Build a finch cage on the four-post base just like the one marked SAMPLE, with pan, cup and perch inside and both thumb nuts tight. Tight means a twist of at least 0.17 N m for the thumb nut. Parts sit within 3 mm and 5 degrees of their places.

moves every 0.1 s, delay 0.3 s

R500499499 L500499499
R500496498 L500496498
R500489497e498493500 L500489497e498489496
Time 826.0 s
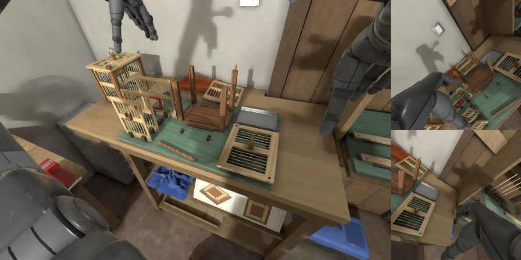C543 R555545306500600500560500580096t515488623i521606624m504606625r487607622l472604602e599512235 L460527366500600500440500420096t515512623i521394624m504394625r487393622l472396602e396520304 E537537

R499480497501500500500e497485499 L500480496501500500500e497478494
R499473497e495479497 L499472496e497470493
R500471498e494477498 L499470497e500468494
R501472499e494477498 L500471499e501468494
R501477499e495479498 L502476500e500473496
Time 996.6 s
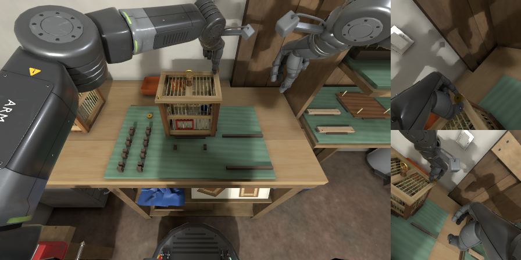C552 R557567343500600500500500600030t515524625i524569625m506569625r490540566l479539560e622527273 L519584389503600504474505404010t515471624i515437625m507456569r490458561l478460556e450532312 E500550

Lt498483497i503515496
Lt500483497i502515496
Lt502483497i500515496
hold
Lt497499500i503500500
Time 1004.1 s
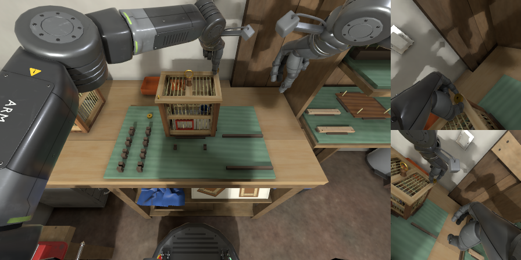C552 R557567343500600500500500600030t515524625i524569625m506569625r490540566l479539560e622527273 L519584389503600504474505404011t517471624i515436625m507456569r490458561l478460556e450532312 E500550

Lt497486496
Lt497485496i504515495
Lt498484496i503515495
Lt499483497i503515496
Lt501483498i502515496
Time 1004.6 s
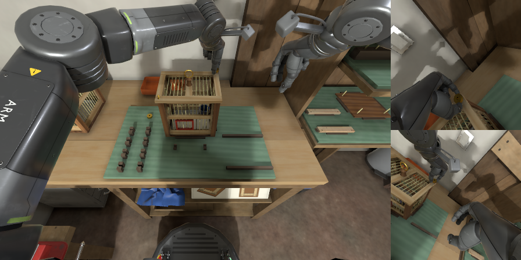C552 R557567343500600500500500600030t515524625i524569625m506569625r490540566l479539560e622527273 L519584389503600504474505404009t511471624i519437626m507456569r490458561l478460556e450532312 E500550

Lt503483498i500515496
Lt497497500i503502500
Lt496501500i503498500
Lt496502500i504497500
Lt500504500i501495500
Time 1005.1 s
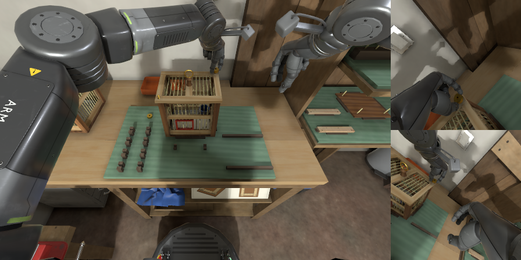C552 R557567343500600500500500600030t515524625i524569625m506569625r490540566l479539560e622527273 L519584389503600504474505404001t503465624i528443626m507456569r490458561l478460556e450532312 E500550

Lt507507500i494493500
Lt514508500i487493500
Lt515506500i485495500
Lt510501499i490500499
Lt505493498i497508498
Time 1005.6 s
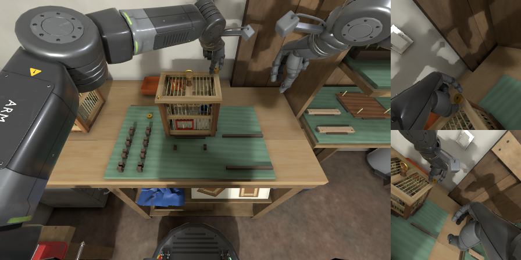C552 R557567343500600500500500600030t515524625i524569625m506569625r490540566l479539560e622527273 L519585389503600504474505404011t504471624i527436626m507456569r490458561l478460556e450532312 E500550

Lt502486497i501514497
Lt501485497i502515497
Lt497487497
Lt497487497i503514496
Lt496486496i504514495
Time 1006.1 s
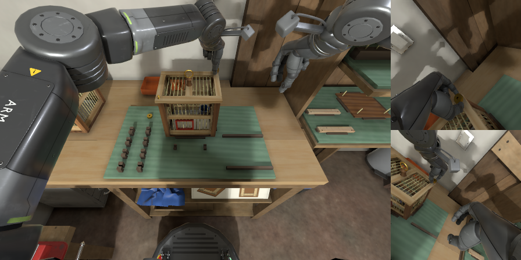C552 R557567343500600500500500600030t515524625i524569625m506569625r490540566l479539560e622527273 L519584389503600504474505404010t517471624i515437625m507456569r490458561l478460556e450532312 E500550

Lt497485496i505514495
Lt497484496i504515495
Lt499483497i503515496
Lt500483497i501515496
Lt502483498i499515496
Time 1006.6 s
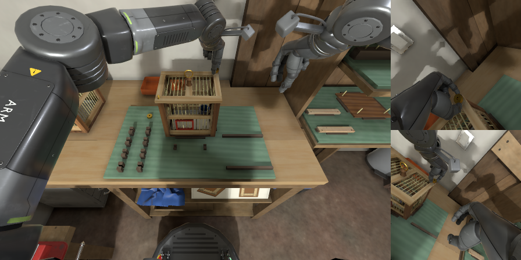C552 R557567343500600500500500600030t515524625i524569625m506569625r490540566l479539560e622527273 L519584389503600504474505404008t509470623i522438625m507456569r490458561l478460556e450532312 E500550

hold
Lt497499500i504500500
Lt496502500i505498500
Lt497503500i503496500
Lt504506500i497493500
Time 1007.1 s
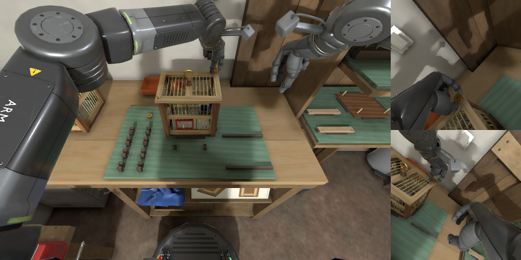C552 R557567343500600500500500600030t515524625i524569625m506569625r490540566l479539560e622527273 L519584389503600504474505404002t502465624i527442626m507456569r490458561l478460556e450532312 E500550

Lt511508500i489492500
Lt515507500i485493500
Lt512503499i488498499
Lt507496499i495505499
Lt503489498i500512498
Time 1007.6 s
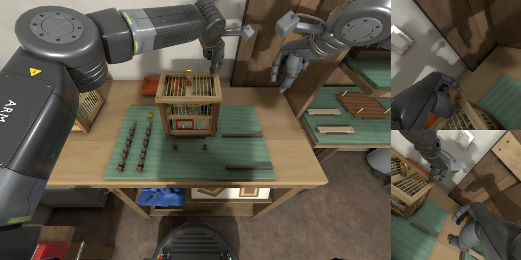C552 R557567343500600500500500600030t515524625i524569625m506569625r490540566l479539560e622527273 L519584389503600504474505404013t507473624i524434626m507456569r490458561l478460556e450532312 E500550

Lt501485497i502515497
Lt498487497i502514497
Lt497487497
Lt497486497i503514496
Lt497486496i504514495
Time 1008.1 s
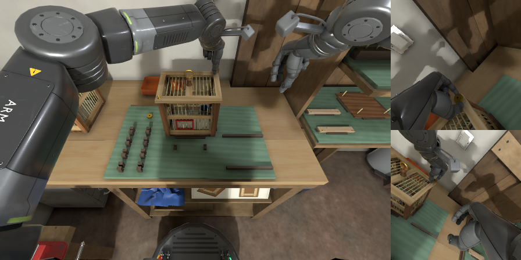C552 R557567343500600500500500600030t515524625i524569625m506569625r490540566l479539560e622527273 L519584389503600504474505404010t516471624i516437625m507456569r490458561l478460556e450532312 E500550

Lt498484496i505515495
Lt498484496i504515495
Lt499483497i502515496
Lt501483498i500515496
Li499515496
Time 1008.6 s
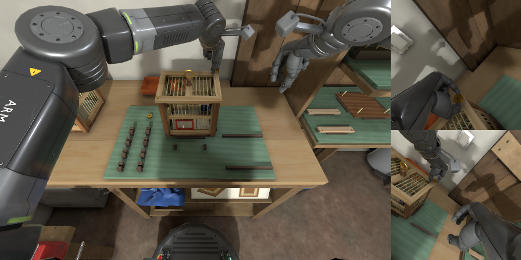C552 R557567343500600500500500600030t515524625i524569625m506569625r490540566l479539560e622527273 L519584389503600504474505404008t509470624i522438625m507456569r490458561l478460556e450532312 E500550

Lt497498500i503502500
Lt496501500i505498500
Lt496502500
Lt501505500i500495500
Lt508507500i492492500
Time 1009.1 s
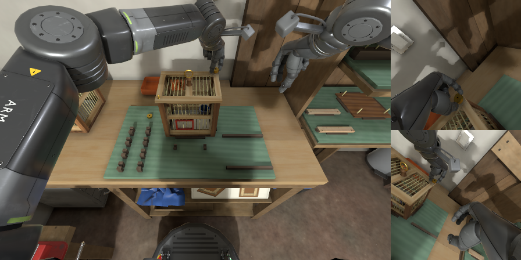C552 R557567343500600500500500600030t515524625i524569625m506569625r490540566l479539560e622527273 L519584389503600504474505404002t502466624i529442626m507456569r490458561l478460556e450532312 E500550

Lt515508500i486492500
Lt515505500i486495500
Lt509499499i491502499
Lt504491498i498510498
Lt501485497i501515497
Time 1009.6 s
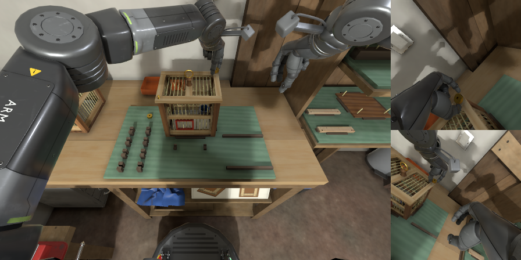C552 R557567343500600500500500600030t515524625i524569625m506569625r490540566l479539560e622527273 L519584389502600504474505404016t513475624i518432626m507456569r490458561l478460556e450532312 E500550

Lt498486497i503514497
Li502514496
Lt497487497i503514496
Lt497486496i503514495
Lt497485496i505514495
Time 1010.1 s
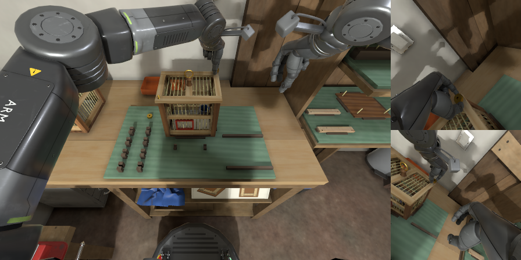C552 R557567343500600500500500600030t515524625i524569625m506569625r490540566l479539560e622527273 L519584389503600504474505404010t515471624i516437626m507456569r490458561l478460556e450532312 E500550

Lt497484496i504515495
Lt498483497i503515496
L498499499t500483497i501515496
Lt502483498i500515496
Lt497497500i503503500
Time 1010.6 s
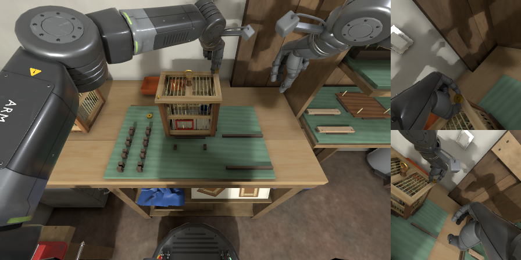C552 R557567343500600500500500600030t515524625i524569625m506569625r490540566l479539560e622527273 L519584389503600504474505404007t508469624i522439625m507456569r490458561l478460556e450532312 E500550

Lt496500500i504500500
Lt496502500i505498500
Lt499503500i502496500
Lt505507500i495493500
Lt513508500i488492500
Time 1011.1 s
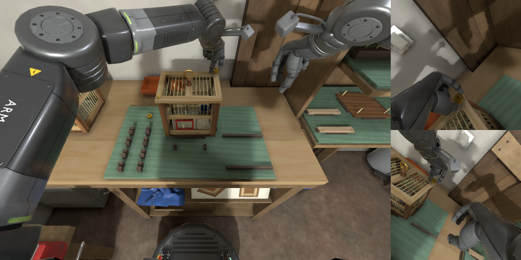C552 R557567343500600500500500600030t515524625i524569625m506569625r490540566l479539560e622527273 L519584389502600504474505404003t500466624i530442626m507456569r490458561l478460556e450532312 E500550

Lt516507500i485494500
Lt512502499i490499499
Lt506494498i496507498
Lt502487497i500513497
Lt500485497i501515497
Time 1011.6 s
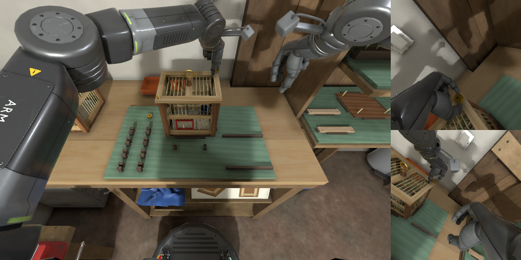C552 R557567343500600500500500600030t515524625i524569625m506569625r490540566l479539560e622527273 L519585389503600504474505404016t514475624i518432626m507456569r490458561l478460556e450532312 E500550

Lt497487497i502514497
Lt497487497
Lt497486497i504514496
Lt497485497i504514496
Lt497484496i504515495
